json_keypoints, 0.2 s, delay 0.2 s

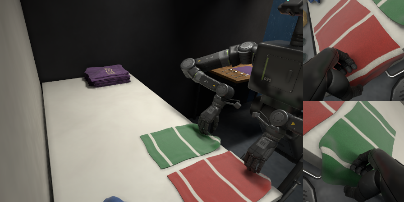R 286 -140 827, -17 0 -98, 98 -1 -17, 38, tips 15 20 124, 21 73 125, 4 74 125, -12 74 122, -28 75 109. L 291 131 829, -17 0 -99, -99 1 17, 37, tips 15 -21 124, 21 -73 125, 4 -73 125, -12 -74 122, -28 -75 109. Base. Camera 996 490 1442, -43 -78 -45, -88 47 2
{"right": {"points": [306.3, -140.0, 945.4, 256.9, -139.5, 832.2, 314.2, -140.3, 822.2], "thumb": [15.2, 20.3, 124.2], "index": [21.1, 73.2, 125.5], "middle": [3.8, 73.8, 125.0], "ring": [-12.5, 73.7, 121.6], "little": [-27.7, 75.5, 109.4]}, "left": {"points": [311.8, 131.0, 946.8, 263.0, 131.3, 833.5, 319.6, 130.7, 823.6], "thumb": [15.1, -20.6, 124.1], "index": [21.0, -73.1, 125.3], "middle": [4.1, -73.1, 125.2], "ring": [-12.5, -73.5, 121.6], "little": [-27.8, -75.4, 108.8]}, "base": [0.0, 0.0, 0.000]}

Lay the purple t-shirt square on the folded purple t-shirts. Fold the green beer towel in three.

{"right": {"points": [306.3, -141.7, 957.3, 257.9, -140.9, 843.7, 315.0, -141.6, 834.1], "thumb": [14.9, 20.0, 124.5], "index": [21.2, 73.7, 125.3], "middle": [4.0, 72.4, 125.1], "ring": [-12.5, 73.8, 121.7], "little": [-27.6, 75.6, 109.4]}, "left": {"points": [312.6, 130.0, 958.1, 264.4, 130.1, 844.6, 321.0, 129.4, 835.0], "thumb": [14.9, -20.7, 124.2], "index": [20.9, -73.2, 125.5], "middle": [4.1, -73.0, 125.2], "ring": [-12.8, -73.3, 121.7], "little": [-27.7, -75.5, 108.7]}}
